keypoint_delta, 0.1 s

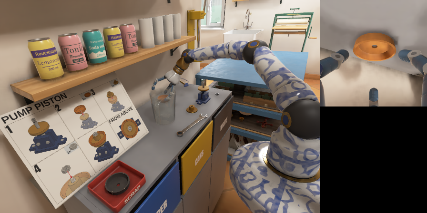R -26 436 971, -61 79 1, -38 -29 -88, 94, tips 0 -55 147, 48 28 147, -48 28 147. Base. Camera 485, -4 48 88, 100 8 0

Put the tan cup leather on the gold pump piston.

R493514499502501504498499496t500500500i500500500m500500500 B500500500
